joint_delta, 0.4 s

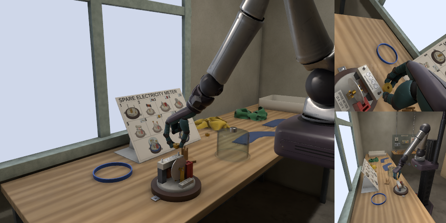R joints -62 35 -37 123 -52 -17 67, 443 234 140, 0 1 -100, 90 44 1, 15, tips 15 31 124, 24 62 125, 7 60 125, -10 43 56, -22 42 51. Torso joints 734. Base. Camera -126 844 439, 69 -69 -21, -71 -71 -2

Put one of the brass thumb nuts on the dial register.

R482506487515519482483485t502520493i498489496m499491496r500500500l500500500 B500500500
